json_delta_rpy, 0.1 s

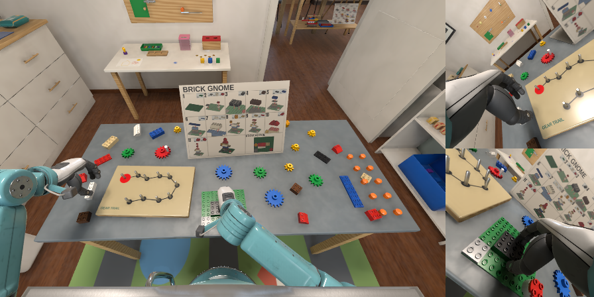R 360 -6 25, 2 1 -100, 100 7 2, 45, tips 15 16 124, 24 76 126, 7 76 125. L 389 400 143, 1 -1 -100, -99 -14 -1, 40, tips 15 -20 124, 24 -74 126, 7 -74 126. Base. Head 0 52. Camera 138 0 632, 62 0 -78, 0 -100 0

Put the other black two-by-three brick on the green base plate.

{"right": {"position": {"x": 0.1, "y": 0.5, "z": 2.7}, "grip": 0.51, "thumb": {"thumb_x": 0.1, "thumb_y": -1.5, "thumb_z": 0.0}}, "left": {"position": {"x": -1.1, "y": 1.0, "z": -1.0}}}
